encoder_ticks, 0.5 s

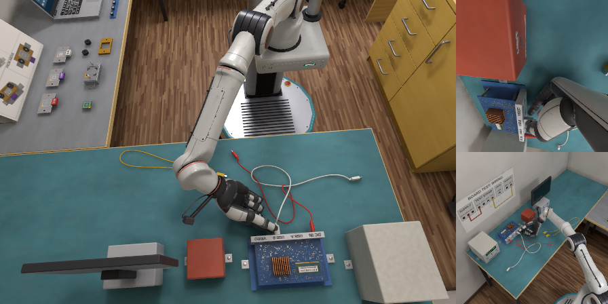R joints 29 66 47 22 91 53, 836 -156 52, 53 84 -11, -15 -3 -99, 2, tips 17 50 176, 22 84 178, 9 64 90, -15 61 80, -32 59 73. Torso joints 465. Base. Camera 961 -253 841, -44 -1 -90, 7 100 -4
2379,2800,2581,2302,3079,2654,2,17,50,176,22,84,178,9,64,90,-15,61,80,-32,59,73,465,0,0,2048

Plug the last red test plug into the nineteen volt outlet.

2408,2749,2622,2253,3078,2639,6,21,47,177,22,86,178,8,62,105,-15,58,90,-31,57,82,465,0,0,2048
